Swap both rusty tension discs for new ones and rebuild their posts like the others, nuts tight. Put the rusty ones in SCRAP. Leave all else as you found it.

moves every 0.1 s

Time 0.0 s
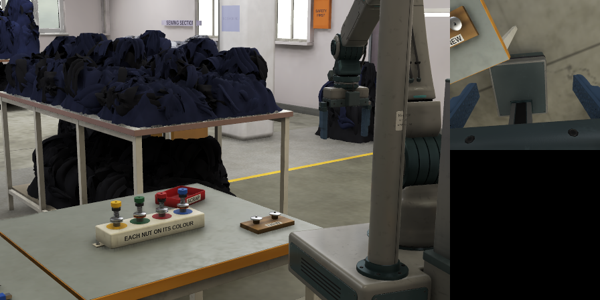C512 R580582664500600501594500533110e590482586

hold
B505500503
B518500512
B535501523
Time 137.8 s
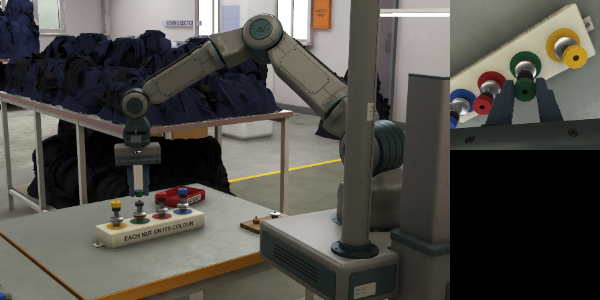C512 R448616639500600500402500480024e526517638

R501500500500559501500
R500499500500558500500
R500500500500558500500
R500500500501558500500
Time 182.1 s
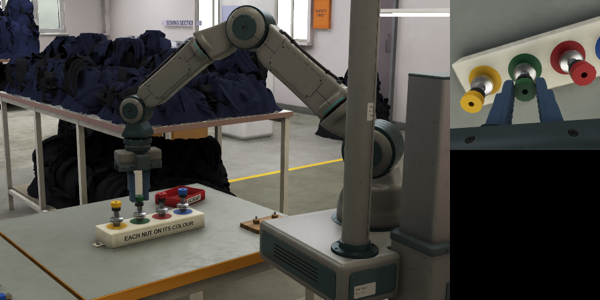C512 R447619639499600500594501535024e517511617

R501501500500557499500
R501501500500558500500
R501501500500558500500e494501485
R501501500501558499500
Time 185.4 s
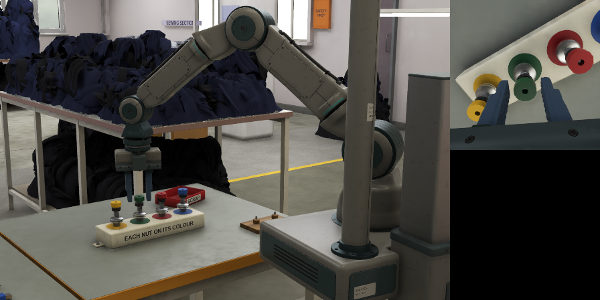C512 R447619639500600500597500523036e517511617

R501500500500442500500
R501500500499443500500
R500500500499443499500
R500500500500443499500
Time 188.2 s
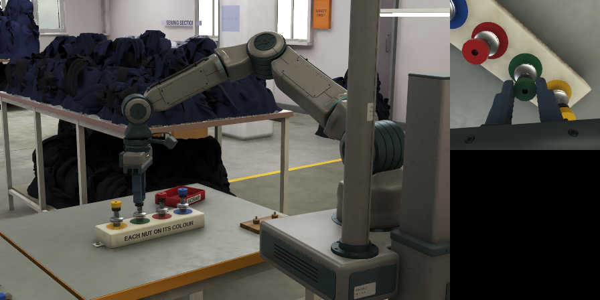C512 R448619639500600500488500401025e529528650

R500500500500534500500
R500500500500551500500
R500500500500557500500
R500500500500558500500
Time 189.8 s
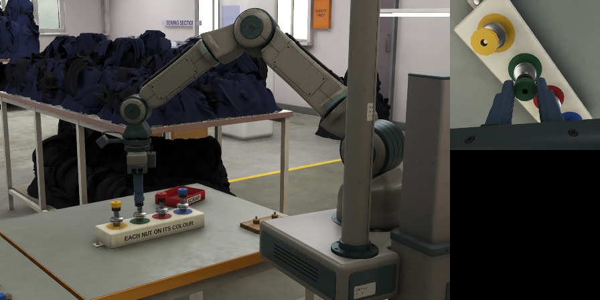C512 R447619639500600500490500600025e521513627

R501500500501557500500
R501500500501557500500
R501500500501558500500
R501500500501558500500
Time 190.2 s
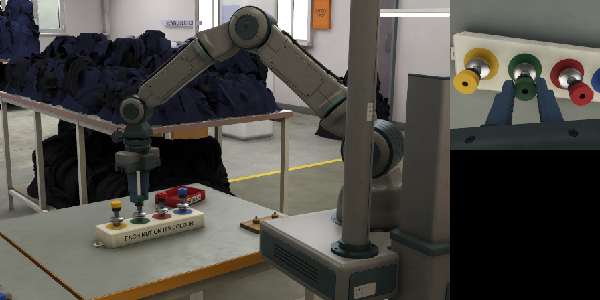C512 R447619639500600500572501569025e519512620

R501500500501558500500
R501500500500557500500
R501500500500557499500
R501500500500558499500
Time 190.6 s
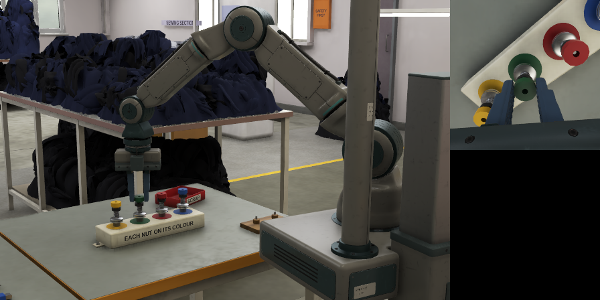C512 R447619639499600500600501506025e516511613

R501500500501558499500
R501500500501558499500
R501500500500557500500
R501500500500557500500
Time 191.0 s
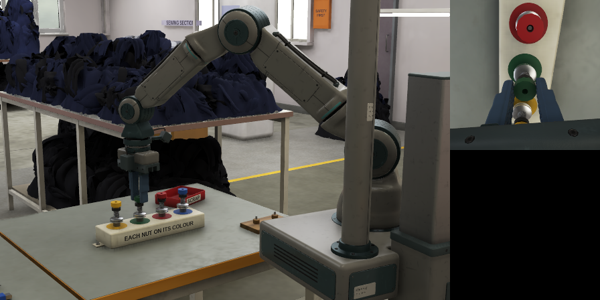C512 R447619639500600500566500425025e513511606

R501500500500558500500
R501500500501558499500
R500500500500558499500
R500500500500545500500
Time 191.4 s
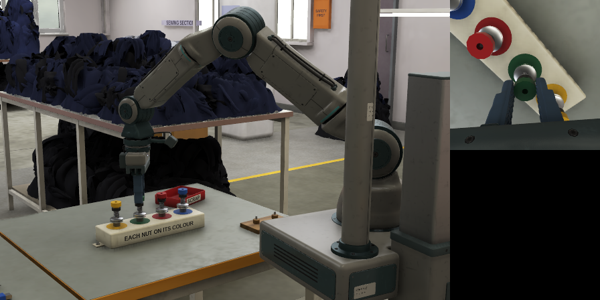C512 R447619639500600500491500400025e510513599

R500500500501524500500
hold
hold
hold
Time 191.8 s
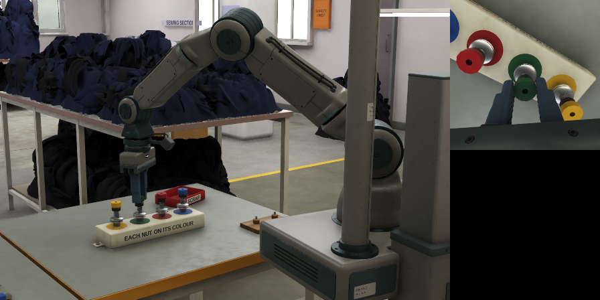C512 R447619639500600500470500405025e509514597

R500500500500500500511
hold
hold
hold
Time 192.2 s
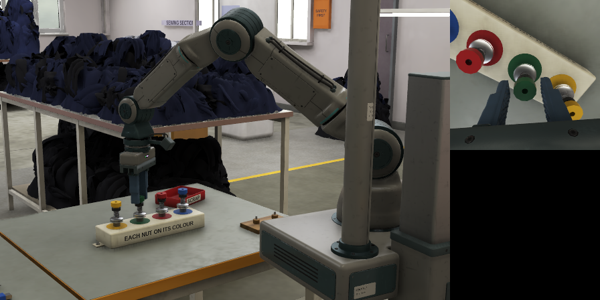C512 R447619639500600500470500405036e509514597

R501500500500487500500
R501500500500466500500
R501500501500450500500e508495518
R500500500500443500500
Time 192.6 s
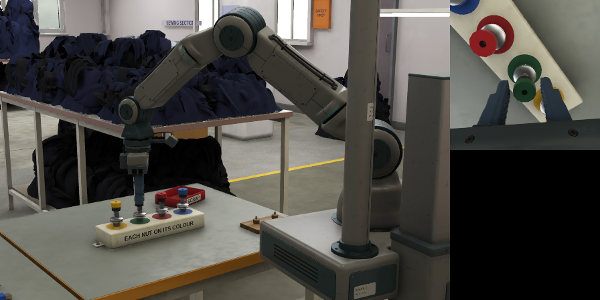C512 R448620639500600500509500400036e511513601

R500499500500442500500
R499499500500442500500
R500500500499443500500
R500500501499443500500
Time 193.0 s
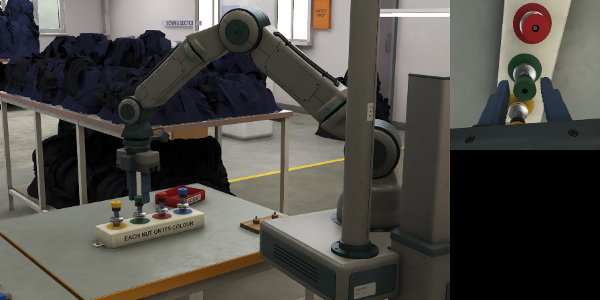C512 R447619639500600500584500446036e514511608

R500500500499442500500
R500499500500442500500
R500500500500443500500
R500500500500443500500
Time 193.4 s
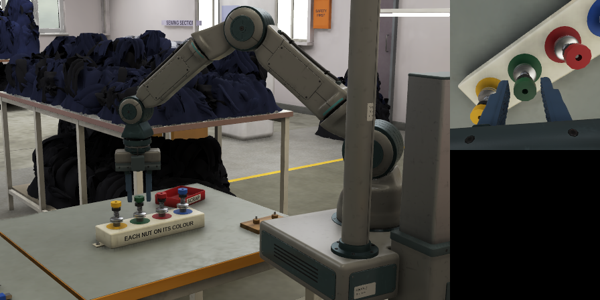C512 R447619639500600500599500513036e516511615

R500500500499442500500
R500500500499442500500
R501500500500443500500
R501500500500443500500
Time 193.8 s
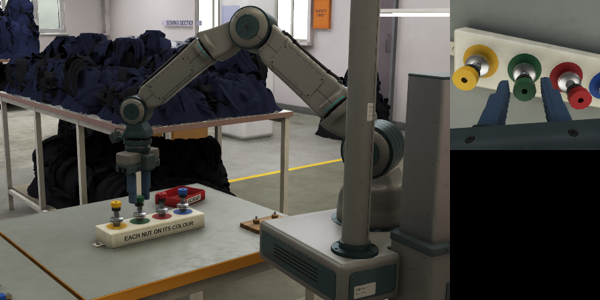C512 R447619639499600500559500581036e519512622

R500500500500442499500
R500500500500442499500
R500500500500442500500
R501500500499443500500
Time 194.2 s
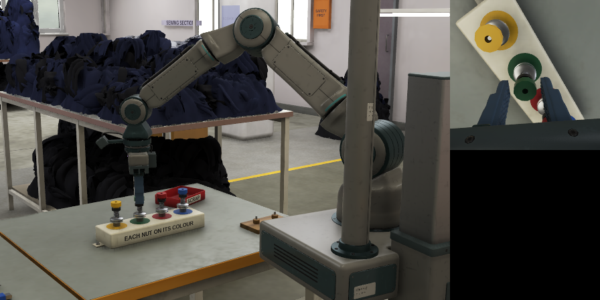C512 R447619639500600500472500596036e522514628

R500500500499443500500e508508520
R500500500500443500500
R500500500500442500500
R500500500500442500500
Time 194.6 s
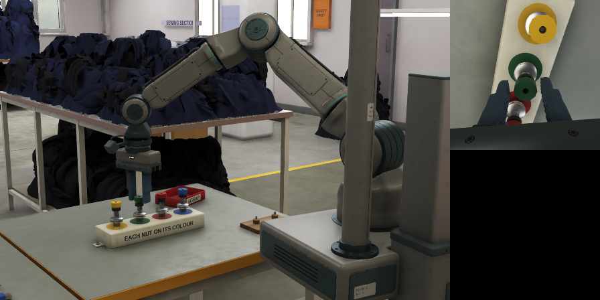C512 R448619639500600500411500546036e524517636

R500500500500442500500
R501500500500443500500
R500500500500443499500
R500500500500443499500e505514518
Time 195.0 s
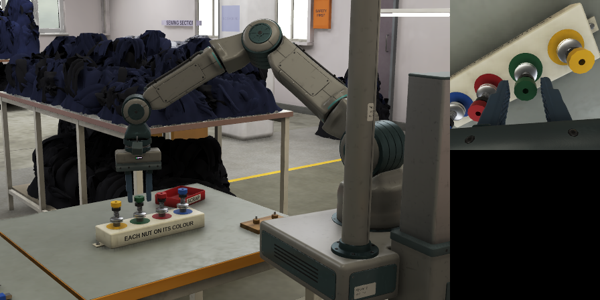C512 R447619639500600500405500469036e526521642

R500500500500442500500
R501500500499442500500
R501500500500442500500
R500500500500443500500
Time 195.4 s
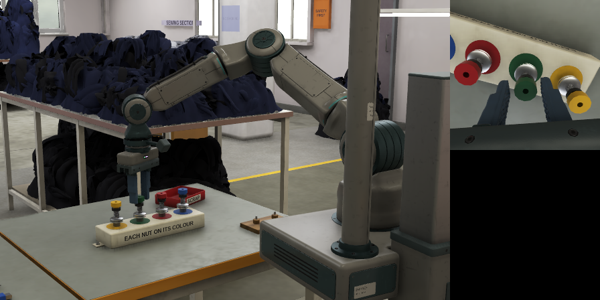C512 R448619639500600500449500414036e528526649

R500500499500455500500
R500500500500476500500
hold
hold
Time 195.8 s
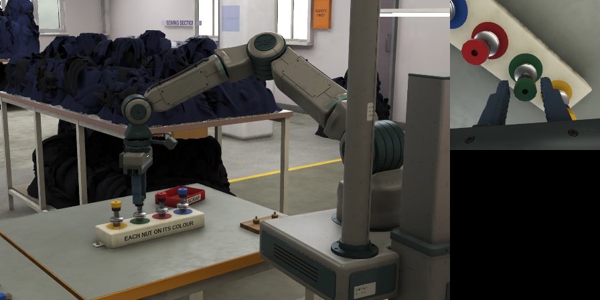C512 R448619639499600500488500401036e529528651

R500500500500500500464
hold
hold
hold
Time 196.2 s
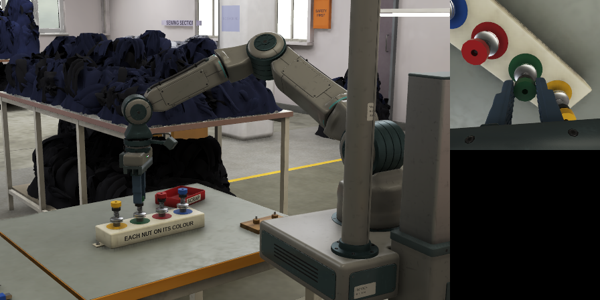C512 R448619639500600500488500401025e529528651

R500500500500513500500
R500500500500534500500
R500500500500550500500
R500500500500557500500e496490489
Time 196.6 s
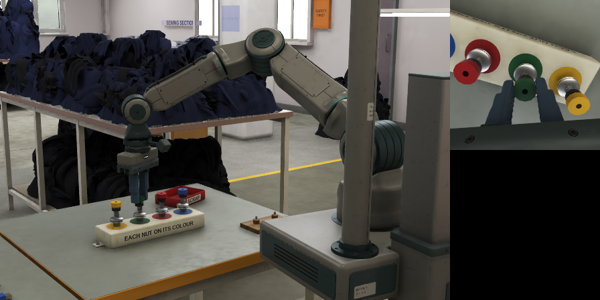C512 R448619639500600500442500418025e528526648

R500500500500558500500
R500500500500558501500
R500500500500557501500
R500500500500557500500
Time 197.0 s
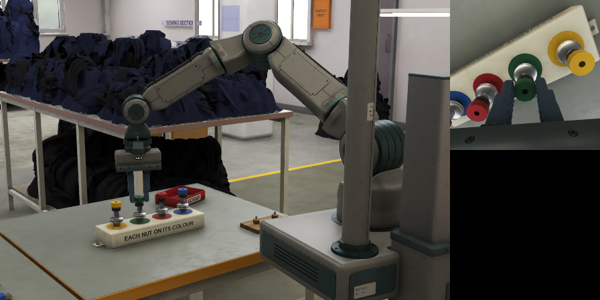C512 R447619639500600500401500485025e526521643

R500500501500558500500
R500500501501558500500
R500500501501558500500
R501500501501558500500
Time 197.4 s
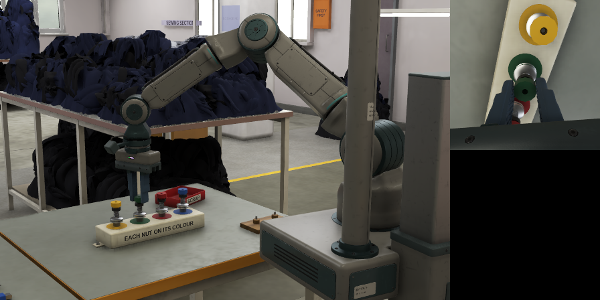C512 R447620639500600500421500562025e524517636

R501500500501558500500
R501500500501557500500
R501500500501557500500
R501500500501558500500
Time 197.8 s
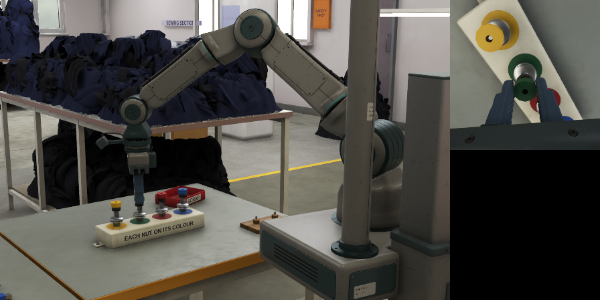C512 R447620639500600499480501598025e522514629

R501500500501558500500
R501499500501558500500
R501499500501557500500
R501500500501557500500
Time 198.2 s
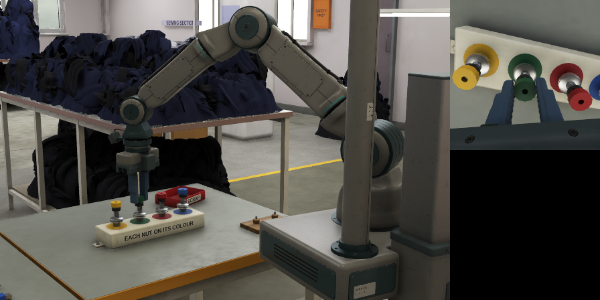C512 R447620639499600500565501576025e519512622

R501500500501557500500
R501500500500558499500e494499485
R501500500500558499500
R501500500500558500500
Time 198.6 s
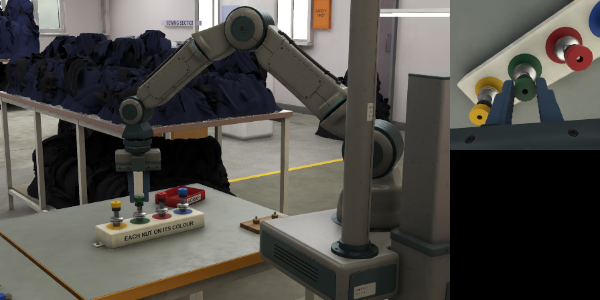C512 R447620639500600500599501516025e517511615

R501500500501557500500
R501500500501557499500
R501500500501558499500
R501500500500558500500
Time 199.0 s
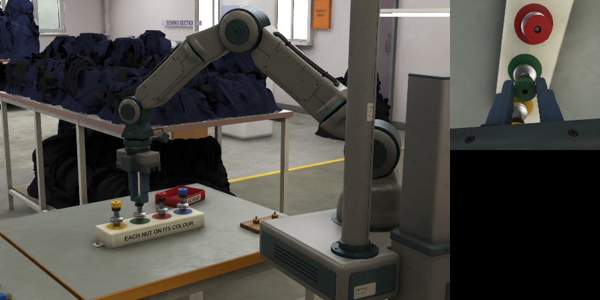C512 R447620639500600500573500432025e514511608

R501500500500558500500
R501500500500557500500
R501500500500557499500
R501500500500558499500
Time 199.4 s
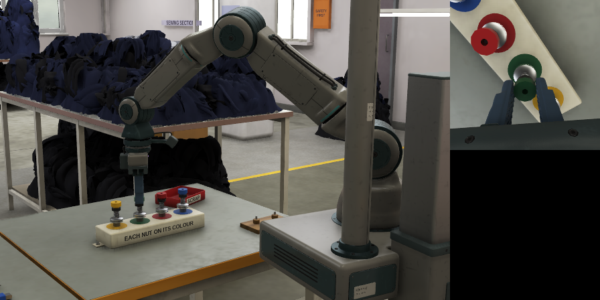C512 R447620639500600500502500400025e511512601

R500500500501546500500
R500500500501524500500
hold
hold
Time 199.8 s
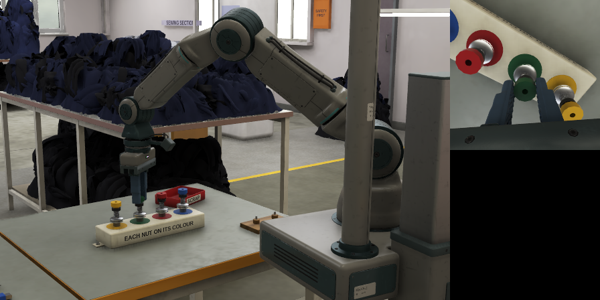C512 R447620639500600500470500405025e509514597

R501500500500500500511
hold
hold
hold
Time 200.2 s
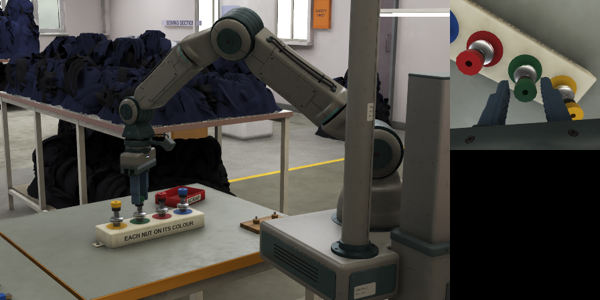C512 R448620639499600500470500405036e509513597

R500500500500496500500
R500500500500478500500
R499499500500457500500
R500499500500445500500
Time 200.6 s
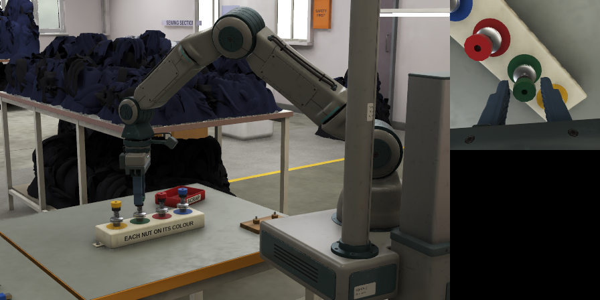C512 R447620639500600500509500400036e510513600

R500499500500442500500
R500500500500442500500
R500500501500442500500e508498521
R500500501499443500500
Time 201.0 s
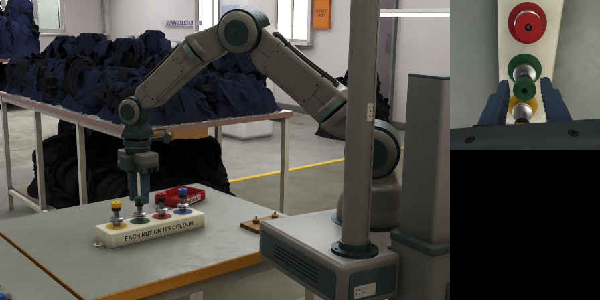C512 R447620639500600500578500438036e513511607

R500499500499443500500
R500500500500443500500
R500500499500442500500
R501500500500442500500
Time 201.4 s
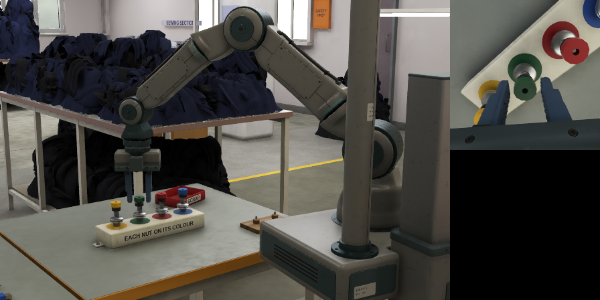C512 R447620639500600500599500513036e516511614

R500500501499442500500
R500500500500443500500
R500500500500443500500
R501500500500442499500
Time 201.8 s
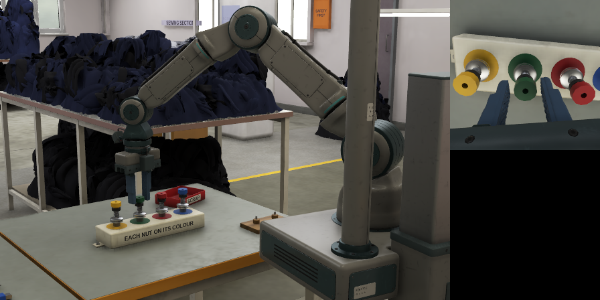C512 R447620639499600500559500581036e519512621

R501500501500442499500
R500500500499443500500
R500500500499443500500
R500500500500443500500
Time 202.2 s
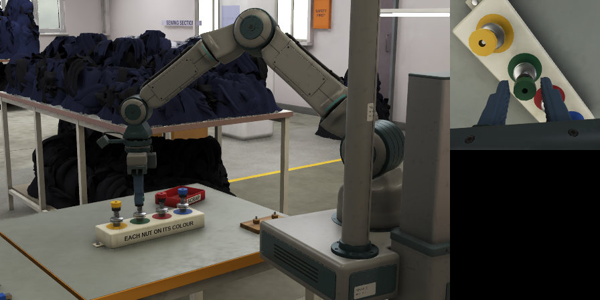C512 R447620639500600500493500600036e521514628

R500500500500442500500
R500500499500442500500
R501500500500443500500e507509520
R501500500500443499500
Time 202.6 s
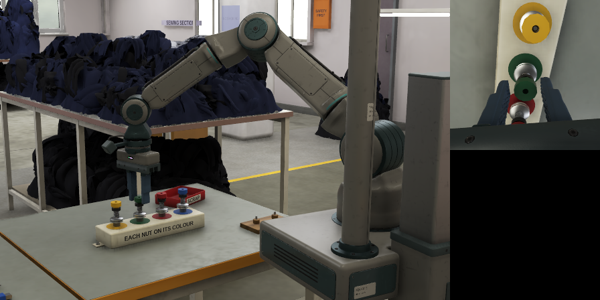C512 R448620639500600500417500556036e524516635

R500500501500442499500
R500500500500442500500
R500500500499443500500
R501500500499443500500
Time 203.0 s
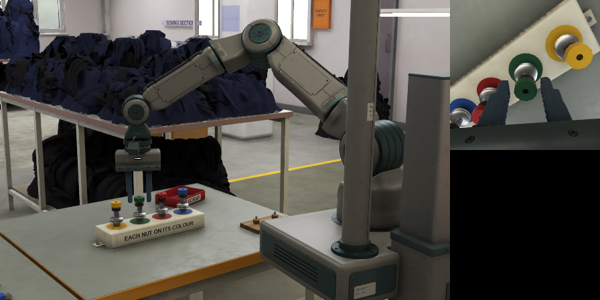C512 R448620639500600500402500479036e526521642

R500500500500443500500
R500500499500442500500
R500500500500442500500
R500500500500442499500e505516516
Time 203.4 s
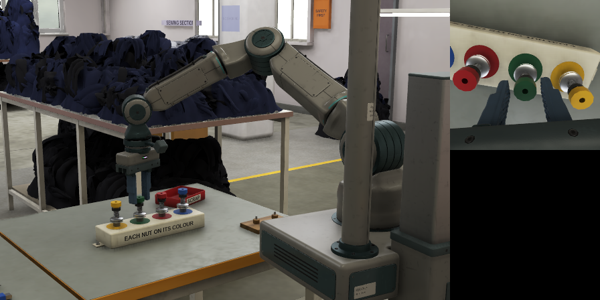C512 R448620639500600500448500414036e528525648

R500500500500446499500
R500500500500465500500
hold
R500500500500498500500
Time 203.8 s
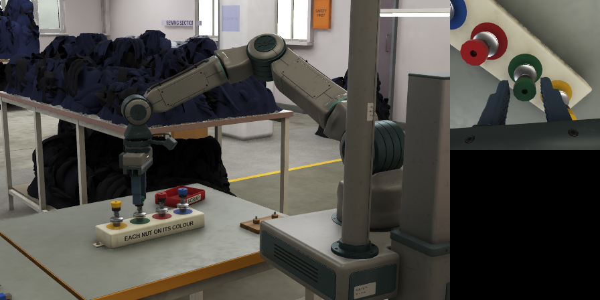C512 R448620639500600500487500401036e529529651

R500500500500500500464
hold
hold
hold
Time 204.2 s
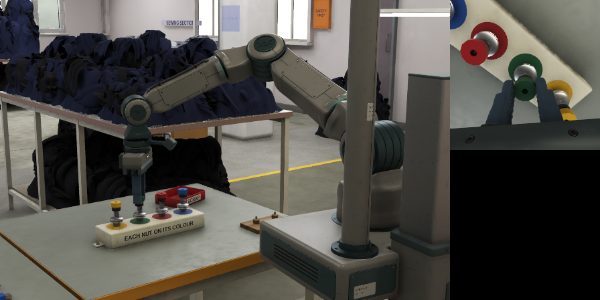C512 R448620639500600500487500401024e529529651

R500499500500504500500
R501500500500523500500
R501500500500544500500
R500500500500556500500
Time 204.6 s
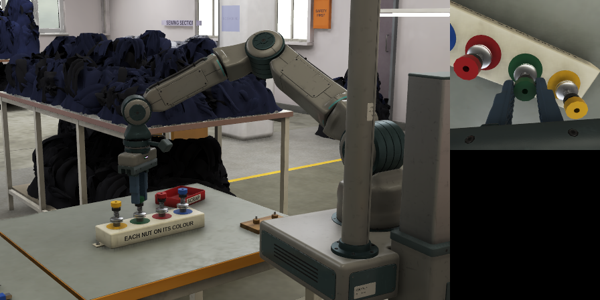C512 R448620639500600500450500414024e528527649

R500500500500559501500
R500500500500559501500
R500499500501559500500
R500500500501559500500
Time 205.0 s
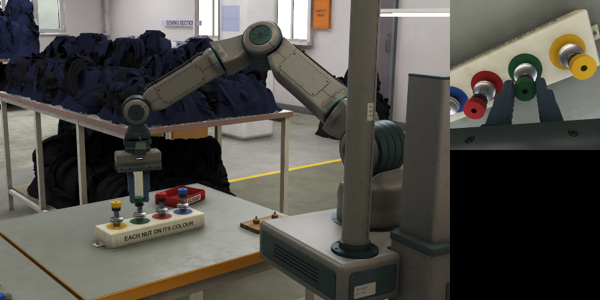C512 R447620639500600500402500478024e526522643

R500500500501559500500
R500500500500559500500e495491486
R500499500500559500500
R500499500501559500500
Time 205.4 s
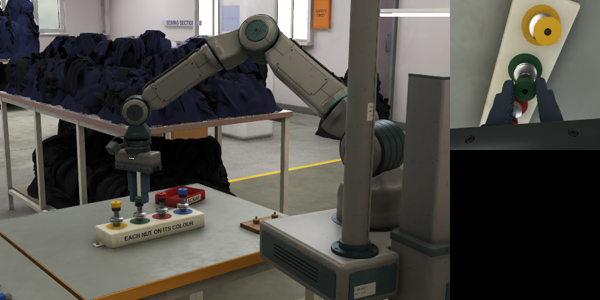C512 R447620639500600499418500557024e524518637

R500499500501559500500
R500499500501559500500
R500499500501559500500
R500499500501559500500
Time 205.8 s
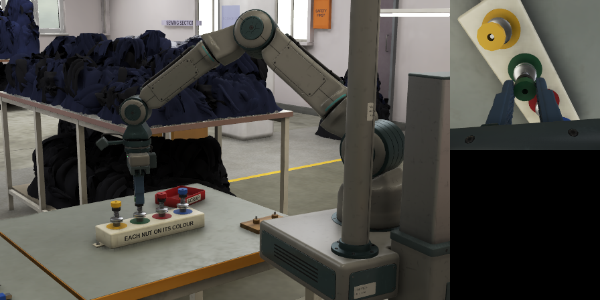C512 R447620639500600500486501599024e522514630

R500499500501558500500
R500499500501558500500
R500499500501559500500
R500499500501559500500
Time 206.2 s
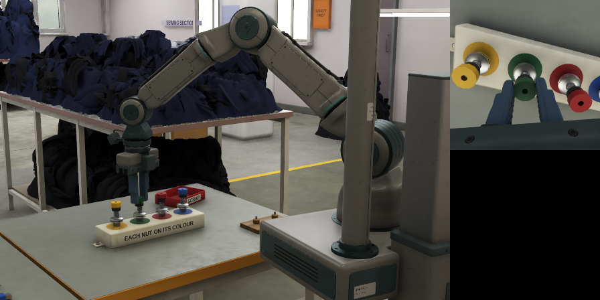C512 R447620639500600499563501577024e519512623

R500499500501559500500
R500499500501559500500
R500499500501559500500
R500499500501559500500
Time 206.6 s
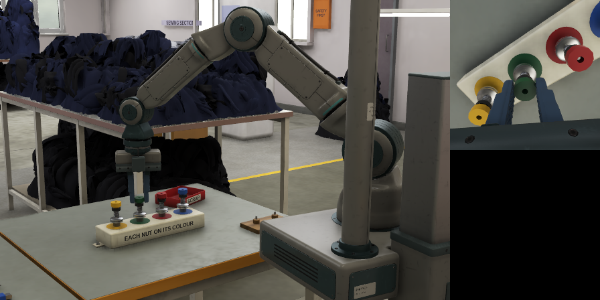C512 R447620639499600499600501506024e516511615

R500499500501559499500
R501499500501558499500e494501485
R501500500501558499500
R501500500500559500500
